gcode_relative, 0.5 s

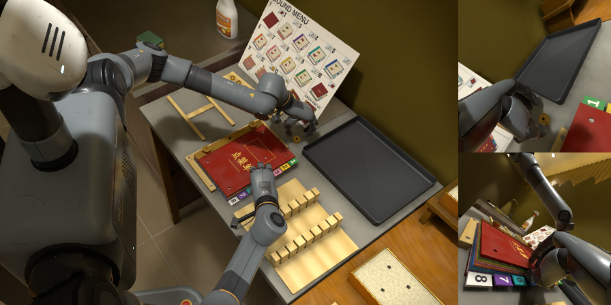R 424 261 42, 7 64 -77, 8 76 64, 12, tips 17 33 124, 25 61 125, 6 61 124, -14 61 121. L 592 417 47, 0 1 -100, -100 3 0, 40, tips 17 -18 124, 26 -75 125, 6 -75 124, -13 -40 67. Base. Camera 261 -395 1042, 8 61 -79, 99 -13 -1

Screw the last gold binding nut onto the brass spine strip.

T1 G91 G1 X0.0 Y0.0 Z0.0 A0.0 B0.0 C0.0 S10.7
T2 G91 G1 X0.0 Y-0.6 Z-26.7 A0.0 B0.0 C0.0 S40.3
